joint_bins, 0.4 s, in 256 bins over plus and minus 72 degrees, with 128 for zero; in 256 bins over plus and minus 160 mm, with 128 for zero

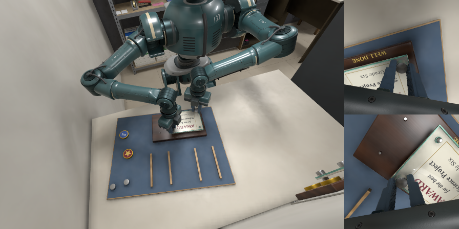R joints 74 60 -82 119 -100 89 -163, 389 -240 68, 0 0 -100, -67 74 0, 22. L joints 97 -4 -106 99 -85 72 -119, 325 -96 69, 0 0 -100, 64 77 0, 20. Torso joints 358. Base. Camera 757 -296 685, -58 10 -81, 28 96 -8

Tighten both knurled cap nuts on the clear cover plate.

129 128 127 128 128 128 177 0 126 129 130 128 126 130 55 0 127 128 128 128
